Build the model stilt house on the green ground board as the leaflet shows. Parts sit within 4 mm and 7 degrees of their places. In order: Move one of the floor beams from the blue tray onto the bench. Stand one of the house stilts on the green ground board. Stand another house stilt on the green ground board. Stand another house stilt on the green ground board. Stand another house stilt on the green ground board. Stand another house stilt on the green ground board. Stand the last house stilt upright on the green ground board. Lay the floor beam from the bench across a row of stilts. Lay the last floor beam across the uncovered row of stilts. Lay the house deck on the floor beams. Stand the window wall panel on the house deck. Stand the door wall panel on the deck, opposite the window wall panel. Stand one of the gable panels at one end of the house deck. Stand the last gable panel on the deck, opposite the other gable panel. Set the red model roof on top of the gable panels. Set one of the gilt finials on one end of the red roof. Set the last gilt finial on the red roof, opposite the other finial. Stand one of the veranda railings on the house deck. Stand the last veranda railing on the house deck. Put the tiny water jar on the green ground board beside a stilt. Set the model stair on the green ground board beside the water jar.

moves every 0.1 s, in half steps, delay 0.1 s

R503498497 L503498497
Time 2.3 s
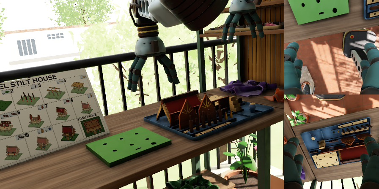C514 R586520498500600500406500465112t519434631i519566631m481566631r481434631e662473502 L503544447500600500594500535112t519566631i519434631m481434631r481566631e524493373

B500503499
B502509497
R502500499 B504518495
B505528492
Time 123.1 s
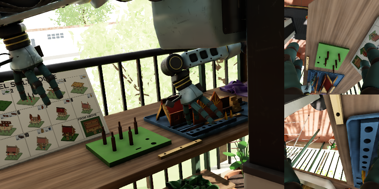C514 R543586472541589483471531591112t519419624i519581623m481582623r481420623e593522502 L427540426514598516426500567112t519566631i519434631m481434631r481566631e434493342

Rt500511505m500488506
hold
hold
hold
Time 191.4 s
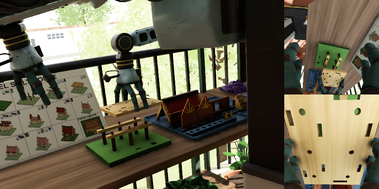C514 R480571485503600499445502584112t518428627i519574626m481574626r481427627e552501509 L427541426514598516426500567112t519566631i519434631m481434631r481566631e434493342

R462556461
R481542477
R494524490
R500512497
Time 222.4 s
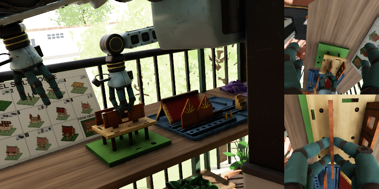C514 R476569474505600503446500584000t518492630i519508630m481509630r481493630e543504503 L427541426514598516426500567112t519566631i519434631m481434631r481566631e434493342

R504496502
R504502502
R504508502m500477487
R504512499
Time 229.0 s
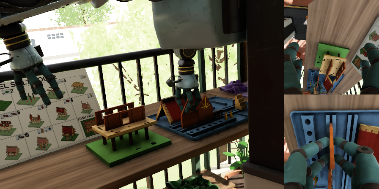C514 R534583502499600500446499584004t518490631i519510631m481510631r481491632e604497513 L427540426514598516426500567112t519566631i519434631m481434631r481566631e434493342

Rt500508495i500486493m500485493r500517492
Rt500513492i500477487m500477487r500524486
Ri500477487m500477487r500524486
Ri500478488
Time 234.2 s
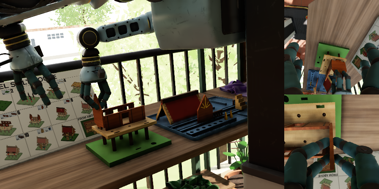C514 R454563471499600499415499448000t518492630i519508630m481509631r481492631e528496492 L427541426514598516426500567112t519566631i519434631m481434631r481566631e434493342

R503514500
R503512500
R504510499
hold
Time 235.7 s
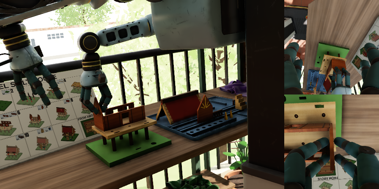C514 R454566471499600499415499448008t518488630i519512630m481513631r481488631e528498491 L427541426514598516426500567112t519566631i519434631m481434631r481566631e434493342

R503488500
R503474500m500501500
R503448500t500499500i500501500
R506426501
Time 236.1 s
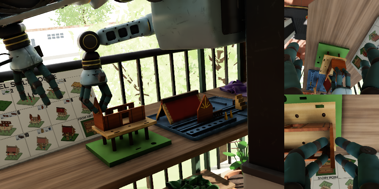C514 R454565471499600499415499448012t518486631i519514630m481514631r481485631e528497491 L427541426514598516426500567112t519566631i519434631m481434631r481566631e434493342

R518426506500506500500
R533440512500514500500
R560462525500526500500e548486554
R589480538500538500500e572492570
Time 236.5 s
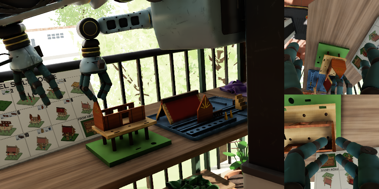C514 R456554472498600499413498450013t518485631i519515631m481515631r481485631e530493495 L427541426514598516426500567112t519566631i519434631m481434631r481566631e434493342

R619492549498550501500e602498584
R642498558498560501500e624502586
R658500564498568501500
R666502568499570498500
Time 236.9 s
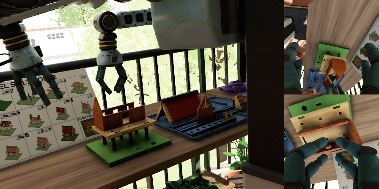C514 R471552478497600500404497472013t518485631i519515631m481515631r481485631e544492507 L427541426514598516426500567112t519566631i519434631m481434631r481566631e434493342

R667502569499572498500
R667500569499572498500
R666500568499572498500
R666500568500572500500
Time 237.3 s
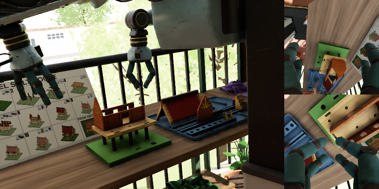C514 R496552489496600501400496509013t518485631i519515631m481515631r481485631e569493517 L427540426514598516426500567112t519566631i519434631m481434631r481566631e434493342

R667506569500574500500e679470486
R667512569500574500500
R666532568499572498500
R663554564499572498500
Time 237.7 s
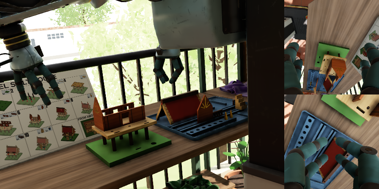C514 R521552500495600502412495546013t518485631i519515631m481515631r481485631e598489516 L427540426514598516426500567112t519566631i519434631m481434631r481566631e434493342

R651572559500566497500
R633578553502558499500
R604566541502544499500
R574548529502532499500
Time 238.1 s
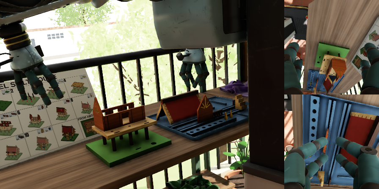C514 R545562510496600503434496575013t518485631i519515631m481515631r481485631e620484507 L427540426514598516426500567112t519566631i519434631m481434631r481566631e434493342

R545526517
hold
R510504502
hold
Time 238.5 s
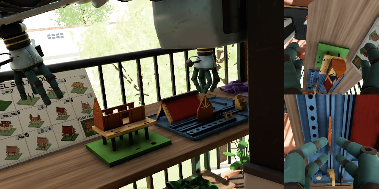C514 R554568514497600503445496583013t518485631i519515631m481515631r481485631e625482503 L427540426514598516426500567112t519566631i519434631m481434631r481566631e434493343

hold
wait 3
R499500496
hold
hold
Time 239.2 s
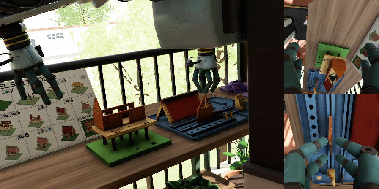C514 R554568514498600504445496583013t518485631i519515631m481515631r481485631e625482503 L427540426514598516426500567112t519566631i519434631m481434631r481566631e434493343

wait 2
R497506497
R495516494500502500500
R496532495
R497548497
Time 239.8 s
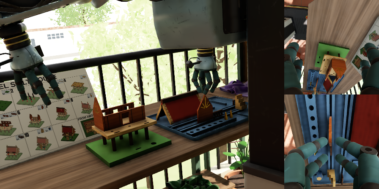C514 R554569513498600504445496583013t518485631i519515631m481515631r481485631e625483503 L427540426514598516426500567112t519566631i519434631m481434631r481566631e434493343

R499558498
R500562497
R502552499
R503538497
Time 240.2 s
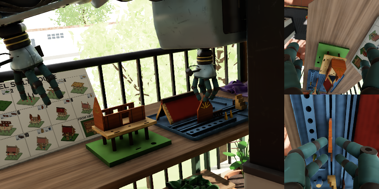C514 R553578513498600503446496584013t518485631i519515631m481515631r481485631e622486505 L427540426514598516426500567112t519566631i519434631m481434631r481566631e434493343

R502522499
hold
hold
Rt500504500i500496500m500496500r500505500
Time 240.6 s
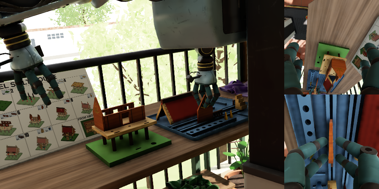C514 R554583513498600504446496584013t518485631i519515631m481515631r481485631e620488506 L427540426514598516426500567112t519566631i519434631m481434631r481566631e434493342

hold
Rt500504500m500496500r500505500
Rt500504500i500496500m500496500r500505500
Rt500504500m500496500r500505500
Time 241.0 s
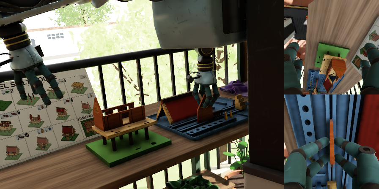C514 R553583513498600504446496584006t518489631i519511631m481511631r481489631e620488506 L427540426514598516426500567112t519566631i519434631m481434631r481566631e434493342

Rt500504500i500496500m500498500r500501500
Rt500504498i500493497m500492496r500508496
Rt500509495i500484492m500483491r500517491
Rt500514492i500477487m500476487r500524486
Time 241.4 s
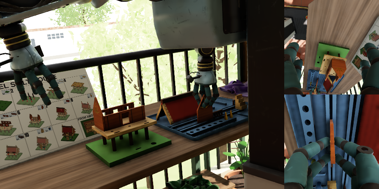C514 R553583513498600504446496584002t518491631i519510631m481510631r481492631e620488506 L427540426514598516426500567112t519566631i519434631m481434631r481566631e434493342

Rm500478488
Ri500479488r500522487
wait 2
R502488499
R500472497
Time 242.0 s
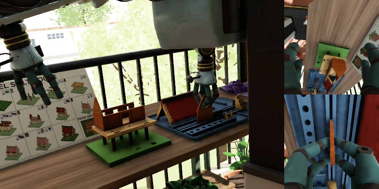C514 R553583513498600504446496584000t518492630i519509630m481509630r481492630e620488506 L427540426514598516426500567112t519566631i519434631m481434631r481566631e434493342

R500442497500498500500
R495416497500494500500
R480392491500484500500
R460382486500470500500
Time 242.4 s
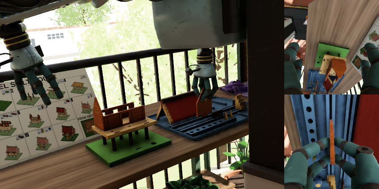C514 R553574513497600504444495583000t518492630i519509630m481509630r481492630e622485505 L427540426514598516426500567112t519566631i519434631m481434631r481566631e434493342

R432386478499452498500
R408400470499434498500
R384428464497418497500e402520558
R370454460497408497500
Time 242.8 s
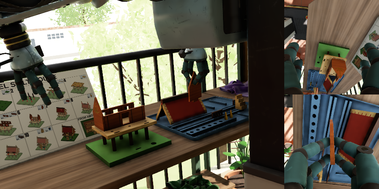C514 R542557510497600503425496566000t518492630i519509630m481509630r481492630e620484507 L427540426514598516426500567112t519566631i519434631m481434631r481566631e434493343

R362476459499402496500
R359488456500400497500
R358494454499398498500
R359498453500400500500
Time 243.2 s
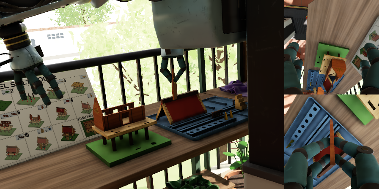C514 R521553504499600500402499519000t518492630i519509630m481509630r481493630e599488516 L427540426514598516426500567112t519566631i519434631m481434631r481566631e434493343

R363502455500402500500
R372510459502408499500
R392526465502422499500e378512485
R414540472501438502500
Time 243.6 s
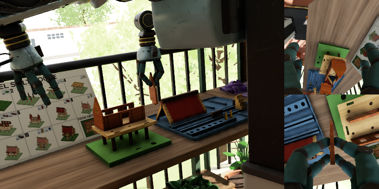C514 R499554498500600500405500468000t518492630i519509630m481509630r481493630e576492518 L427540426514598516426500567112t519566631i519434631m481434631r481566631e434493342

R442544481501458502500
R467540488500474503500
hold
R496514498
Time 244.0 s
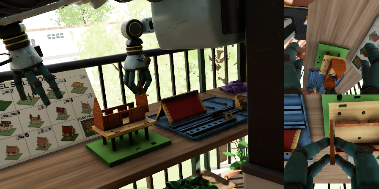C514 R489560494501600500415500447000t518492630i519509630m481509630r481493630e563494515 L427541426514598516426500567112t519566631i519434631m481434631r481566631e434493342

hold
hold
hold
hold
hold
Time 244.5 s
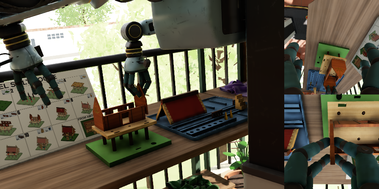C514 R489561494500600500416500446000t518492630i519509630m481509630r481493630e562495515 L427541426514598516426500567112t519566631i519434631m481434631r481566631e434493342

hold
R506498501
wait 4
R501500502
R497500505500502500500
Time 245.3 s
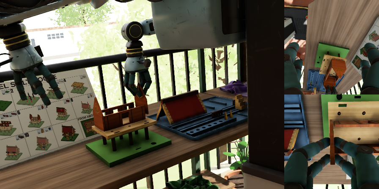C514 R489561494500600500416500446000t518492630i519509630m481509630r481493630e563495515 L427541426514598516426500567112t519566631i519434631m481434631r481566631e434493342

R494502508500504500500
R494504508
R495506504
R498510501501502502500
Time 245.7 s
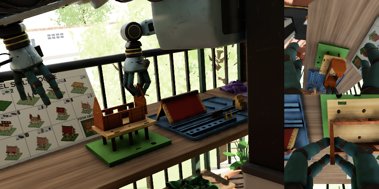C514 R488561496500600500415500447000t518492630i519509630m481509630r481493630e562495515 L427541426514598516426500567112t519566631i519434631m481434631r481566631e434493342

R502512499
R504512499
R504512499
R503512500t500512494i500478488m500478488r500521488
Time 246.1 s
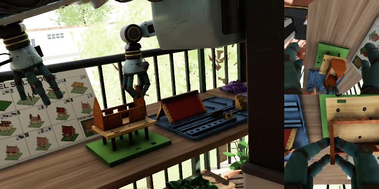C514 R488563496500600500415500448000t518492630i519509630m481509630r481493630e562496515 L427541426514598516426500567112t519566631i519434631m481434631r481566631e434493342

R503498500
R503498500
hold
hold
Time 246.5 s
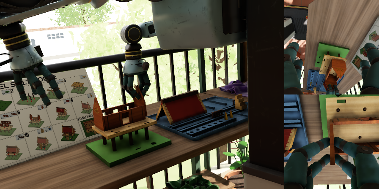C514 R488563496499600500415500448000t518492630i519508630m481509630r481493630e562496515 L427541426514598516426500567112t519566631i519434631m481434631r481566631e434493342

hold
hold
R503496500
R503492500
R503488500
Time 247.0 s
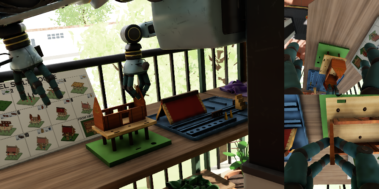C514 R488563496499600500415500448000t518492630i519509630m481509630r481493630e562496515 L427540426514598516426500567112t519566631i519434631m481434631r481566631e434493342

R503488500
hold
R502494499
hold
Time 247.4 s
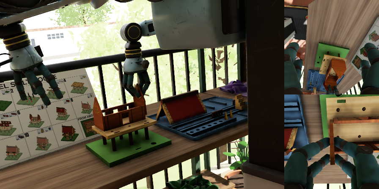C514 R488562496499600500415500448000t518492630i519509630m481509630r481493630e562495515 L427540426514598516426500567112t519566631i519434631m481434631r481566631e434493342

hold
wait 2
R504500499500502500500
R506502498502502499500
R506506498
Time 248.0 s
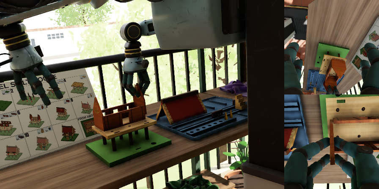C514 R488561496499600500415500448000t518492630i519509630m481509630r481493630e562495515 L427540426514598516426500567112t519566631i519434631m481434631r481566631e434493342

R503508497
R502510499
R502510499
R503512500
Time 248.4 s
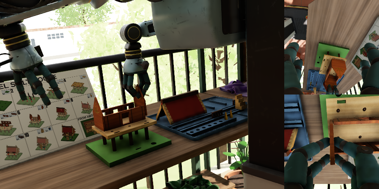C514 R488563495500600501414501448000t518492630i519509630m481509630r481493630e561496515 L427540426514598516426500567112t519566631i519434631m481434631r481566631e434493342

R503512500
R504514499
R503498500
hold
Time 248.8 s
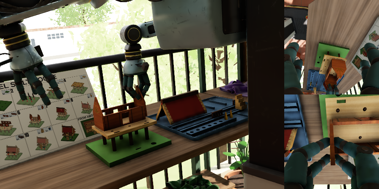C514 R488563495500600501414500448000t518492630i519508630m481509630r481493630e561496514 L427540426514598516426500567112t519566631i519434631m481434631r481566631e434493342

hold
hold
hold
hold
